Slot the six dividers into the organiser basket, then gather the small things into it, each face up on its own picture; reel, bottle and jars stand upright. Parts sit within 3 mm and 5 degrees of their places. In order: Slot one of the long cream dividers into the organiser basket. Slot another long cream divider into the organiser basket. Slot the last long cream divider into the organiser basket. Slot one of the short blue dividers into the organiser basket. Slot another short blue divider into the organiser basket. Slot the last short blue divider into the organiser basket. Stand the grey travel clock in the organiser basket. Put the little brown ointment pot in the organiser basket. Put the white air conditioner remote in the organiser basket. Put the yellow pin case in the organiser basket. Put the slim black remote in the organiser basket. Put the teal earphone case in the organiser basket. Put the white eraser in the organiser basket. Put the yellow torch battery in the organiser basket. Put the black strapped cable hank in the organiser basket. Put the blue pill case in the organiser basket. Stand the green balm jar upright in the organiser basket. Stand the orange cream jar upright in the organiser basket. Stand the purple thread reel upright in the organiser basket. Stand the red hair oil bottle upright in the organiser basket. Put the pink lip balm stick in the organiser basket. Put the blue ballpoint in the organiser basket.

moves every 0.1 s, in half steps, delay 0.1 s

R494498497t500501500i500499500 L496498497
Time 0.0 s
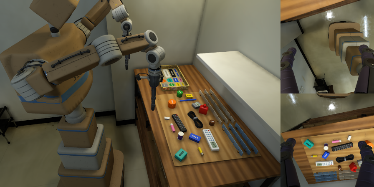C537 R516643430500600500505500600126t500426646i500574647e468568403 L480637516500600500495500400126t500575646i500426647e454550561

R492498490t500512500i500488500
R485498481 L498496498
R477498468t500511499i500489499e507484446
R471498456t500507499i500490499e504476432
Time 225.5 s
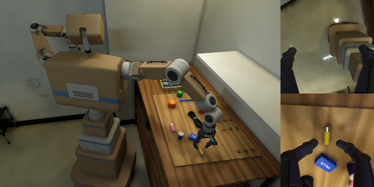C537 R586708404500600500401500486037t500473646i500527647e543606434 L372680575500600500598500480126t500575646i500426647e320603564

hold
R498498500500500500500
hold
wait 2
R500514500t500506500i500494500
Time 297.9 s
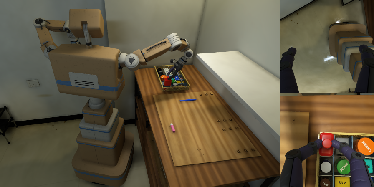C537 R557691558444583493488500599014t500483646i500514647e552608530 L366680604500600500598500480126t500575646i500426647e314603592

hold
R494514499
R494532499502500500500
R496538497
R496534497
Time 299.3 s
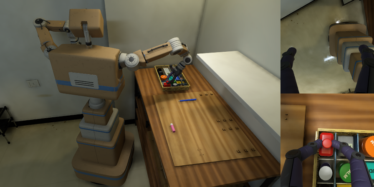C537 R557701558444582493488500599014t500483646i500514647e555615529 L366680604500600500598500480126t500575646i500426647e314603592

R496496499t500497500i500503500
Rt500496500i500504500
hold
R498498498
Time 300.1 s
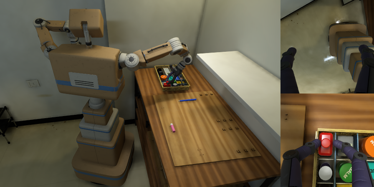C537 R557701558444582493488500599024t500479646i500519647e555615529 L366680604500600500598500480126t500575646i500426647e314603592

R496476499
hold
Rt500499500
hold
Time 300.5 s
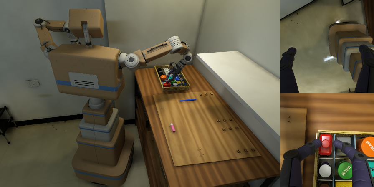C537 R556698558444583493488499599024t500480646i500520647e554612529 L366680604500600500598500480126t500575646i500426647e314603592

R496494497t500494500i500505499
R495482491496502499500t500492500i500508499
R495470485492506499500
R491470470487512496500i500505500
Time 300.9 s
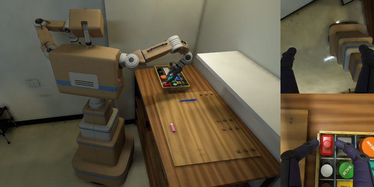C537 R556696557444583492489502599035t500473646i500525646e554612528 L366680604500600500598500480126t500575646i500426647e314603592

R488476453477516494500e495476481
R485486432467522492500e494472479
R482492418457528488500e492470474
R480498405452528485500e490470476
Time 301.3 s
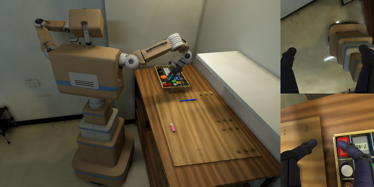C537 R555692547447583486501517598040t500471646i500528646e553606523 L366680604500600500598500480126t500575646i500426647e314603592

R479504397450528481500e491474480
R480508391451526477500e492476478
R481510385453522476500e495484473
R483512379458520472500e491482468
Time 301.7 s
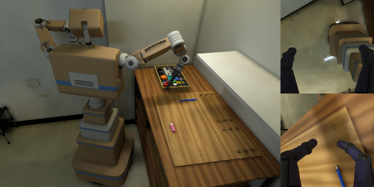C537 R551694522455582465529551581040t500471646i500528646e552600515 L366680604500600500598500480126t500575646i500426647e314603592

R485514376463518467500e488478461
R490512385474516465500e486480453
R493512391480516462500e485480449
R496512396486518461500e481480448
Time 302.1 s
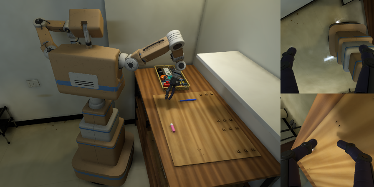C537 R550697495469581451554558562040t500471646i500528646e550596505 L366680604500600500598500480126t500575646i500426647e314603593

R499512402490520462500e478478453
R500514405495524461500
R502512409497526459500
R499512411499530459500
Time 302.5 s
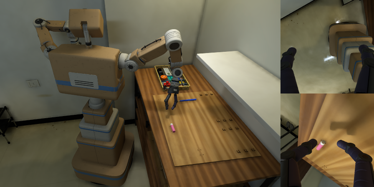C537 R551701474485586450578541547040t500471646i500528646e545592494 L366680604500600500598500480126t500575646i500426647e315603593

R499512413501532460500
R501514415501532462500
R499512423502530466500
R501510437503524472500
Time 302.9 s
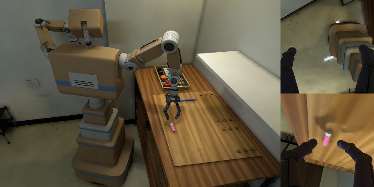C537 R552705456499588453595515526040t500471646i500528646e539590483 L366680604500600500598500480126t500575646i500426647e315603593

R501510449502520478500
R500512467500512486500
R498514486501506494500
R497508495500502498500
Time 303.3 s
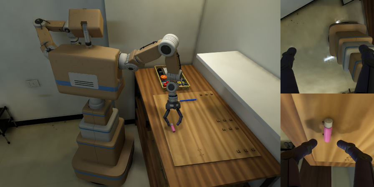C537 R553708447506589455599501514040t500471646i500528646e536591476 L366680604500600500598500480126t500575646i500426647e315603593

hold
R498498498
hold
R498500498t500505500i500495500
R498514498
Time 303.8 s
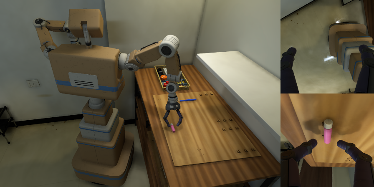C537 R553709446506589455599500514040t500471646i500528646e537592475 L366680604500600500598500480126t500575646i500426647e315603593

R498526498t500505500
R500526498500500498500t500505500i500495500
R500520498t500505500i500495500
R498508500t500505500
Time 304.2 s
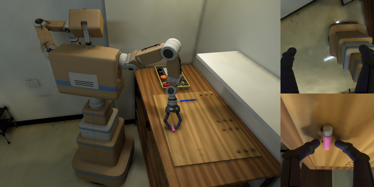C537 R553714446506589455599500513028t500478646i500522646e540597475 L366680604500600500598500480126t500575646i500426647e315603593

Rt500505500i500495500
Rt500505500i500495500
R498498498t500505500
Rt500505500i500495500
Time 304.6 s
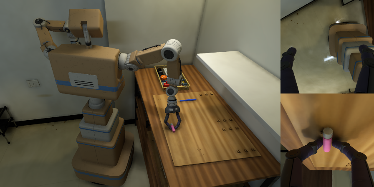C537 R553715446506589454599500513017t500484646i500517646e541598475 L366680604500600500598500480126t500575646i500426647e315603593

Rt500501500i500499500
Rt500504498i500493497
Rt500508496i500487494
Rt500511495i500484493
Rt500507497i500490496
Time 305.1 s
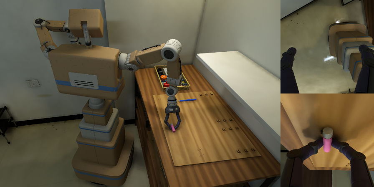C537 R553715446506589455599500513014t500485646i500515646e541598474 L366680604500600500598500480126t500575646i500426647e315603593

R498486500t500504499i500495499
R498466500
R496458497
R496466499
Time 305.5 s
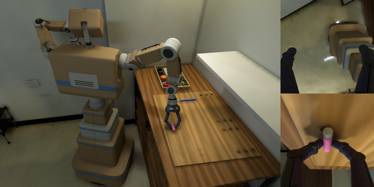C537 R553714446506589455599500513014t500485646i500515646e539595475 L366680604500600500598500480126t500575646i500426647e315603593

R498480502
hold
hold
R498498498
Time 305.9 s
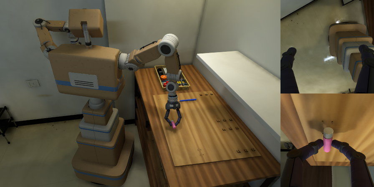C537 R553708447507589454599500514014t500485646i500516647e536591475 L366680604500600500598500480126t500575646i500426647e315603593

hold
B501500504
B504501516
B509503532
B512504546
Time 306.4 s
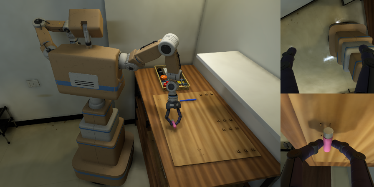C537 R553708448507589455599500515014t500485646i500516647e537591479 L365680603500600500598500482126t500575646i500426647e313603591

B515505558
B517506565
B517506566
B517506565
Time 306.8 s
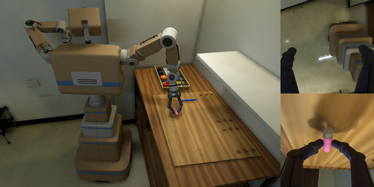C537 R561708475514589456596500529014t500485646i500516647e540591505 L351680601500600500600500496126t500575646i500426647e301603580

B515505557
B512503545
B508502530
B503501513
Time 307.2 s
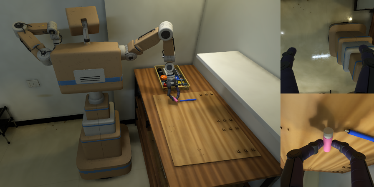C537 R565707513522589460588500548014t500485646i500516647e539591534 L334680594500600500599500516126t500575646i500426647e290603565

hold
hold
hold
hold
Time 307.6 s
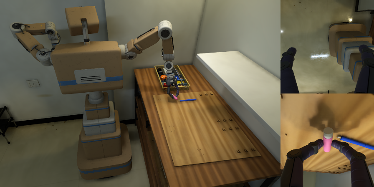C537 R565708517523589460587500550014t500485646i500516647e538591537 L333680592500600500598500519126t500575646i500426647e289603563

hold
hold
R509492516504502501500
R522484536506506501500
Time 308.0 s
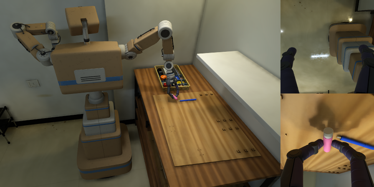C537 R565708517523589460587500550014t500485646i500516647e538591537 L333680592500600500598500519126t500575646i500426647e289603563

R537476555508510501500
R548472573512512502500i500493497
R556470587514514502500
R558470595516516503500
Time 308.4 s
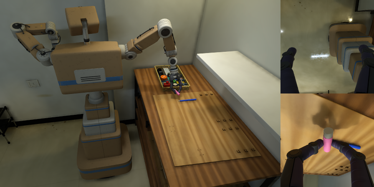C537 R572703529519592465590498544014t500485646i500516647e538589541 L333680593500600500598500519126t500575646i500426647e289603563

R557472603516516503500
R553476605516516503500t500505498
R544482609515516505500t500506498i500491497
R537488614515516505500t500507497i500490496
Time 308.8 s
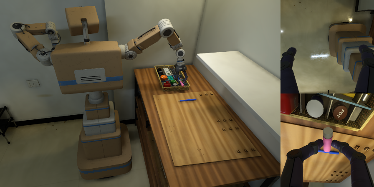C537 R583699549513595472594497533014t500485646i500515646e541592549 L333680592500600500598500519126t500575646i500426647e289603563

R531494613515516505500t500506498i500491497
R526500608513516504500t500507497i500490496
R522504595512512502500t500508497i500488496
R516508580510510502500i500486495
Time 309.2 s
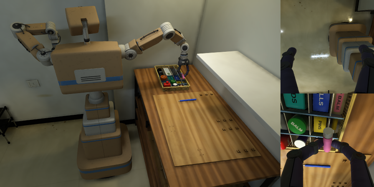C537 R591697578505598482598499519013t500485646i500515646e545601562 L333680592500600500598500519126t500575646i500426647e289603563

R512508557508508501500t500510496i500485494e509546540
R508510534506506501500t500509497i500487495e508540526
R503514519t500508497i500489496
R501518506502500500500t500504498i500493497
